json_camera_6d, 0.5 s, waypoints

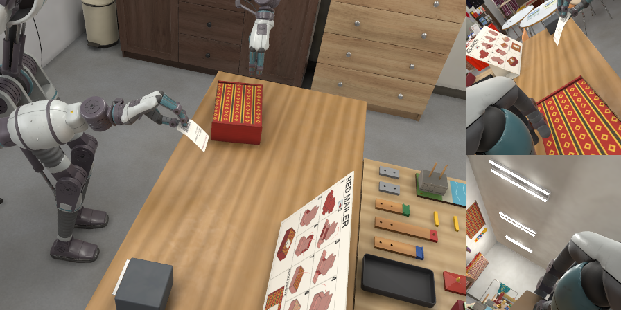R -153 -102 1363, 84 47 28, 53 -60 -60, 0, tips 22 48 152, 30 65 154, 6 64 154. L 78 -317 1650, -7 74 67, 3 -67 74, 28, tips 21 -34 153, 30 -82 154, 5 -82 155. Base. Camera 1050, 8 -74 -66
{"right": {"position": [-0.153, -0.102, 1.363], "rotation": [0.112, -0.653, 0.749, 0.532, -0.597, -0.600], "gripper": 0.000, "thumb": [0.022, 0.048, 0.152], "index": [0.030, 0.065, 0.154], "middle": [0.006, 0.064, 0.154]}, "left": {"position": [0.078, -0.317, 1.650], "rotation": [-0.997, -0.072, -0.029, 0.027, -0.670, 0.742], "gripper": 0.028, "thumb": [0.021, -0.034, 0.153], "index": [0.030, -0.082, 0.154], "middle": [0.005, -0.082, 0.155]}, "base": [0.000, 0.000, 0.000]}

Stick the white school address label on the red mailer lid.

{"right": {"position": [-0.087, -0.175, 1.469], "rotation": [0.082, -0.661, 0.746, 0.531, -0.605, -0.594], "gripper": 0.000, "thumb": [0.022, 0.056, 0.150], "index": [0.030, 0.059, 0.151], "middle": [0.006, 0.061, 0.153]}, "left": {"position": [0.078, -0.317, 1.651], "rotation": [-0.996, -0.079, -0.041, 0.022, -0.666, 0.746], "gripper": 0.027, "thumb": [0.021, -0.033, 0.153], "index": [0.029, -0.082, 0.155], "middle": [0.006, -0.082, 0.154]}, "base": [0.000, 0.000, 0.000]}
